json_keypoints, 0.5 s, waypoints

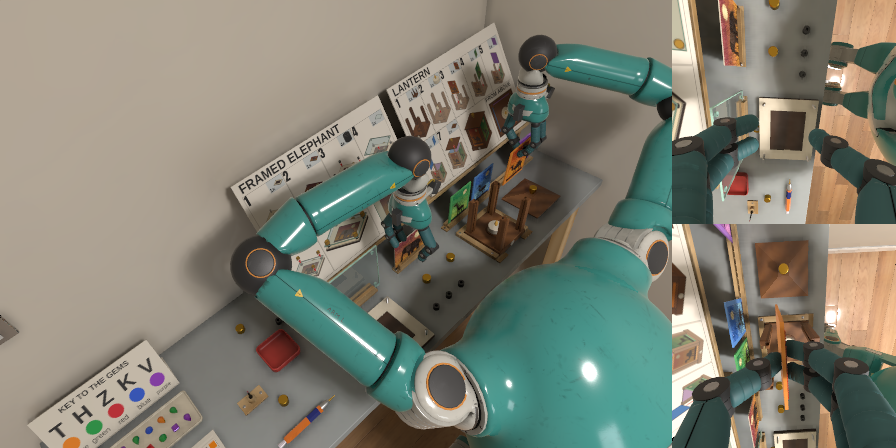R 394 -344 240, -3 0 -100, -99 -10 3, 0, tips 0 -8 144, 12 7 146, -12 7 146. L 342 49 236, 1 -1 -100, -100 -10 -1, 45, tips 0 31 145, 12 -31 146, -12 -31 147. Base. Camera -117 454 975, 60 -32 -73, -58 -81 -12
{"right": {"points": [397.6, -343.6, 359.8, 404.3, -342.5, 239.6, 384.5, -344.6, 240.1], "thumb": [0.0, -8.0, 144.0], "index": [11.5, 6.6, 146.1], "middle": [-11.5, 6.7, 146.1]}, "left": {"points": [341.4, 50.1, 355.7, 309.8, 46.1, 235.5, 374.8, 52.5, 236.0], "thumb": [0.0, 31.4, 145.1], "index": [11.5, -30.9, 146.4], "middle": [-11.5, -31.1, 146.5]}, "base": [0.0, 0.0, 0.000]}

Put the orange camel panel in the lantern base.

{"right": {"points": [335.2, -280.3, 352.8, 337.5, -279.6, 232.4, 317.7, -281.7, 233.6], "thumb": [0.0, 21.6, 123.7], "index": [11.5, -17.4, 132.2], "middle": [-11.5, -17.4, 132.2]}, "left": {"points": [341.3, 50.2, 355.8, 309.7, 46.2, 235.5, 374.8, 52.6, 236.0], "thumb": [0.0, 31.5, 145.1], "index": [11.5, -31.2, 146.5], "middle": [-11.5, -31.6, 146.3]}, "base": [-0.1, 0.0, 0.000]}
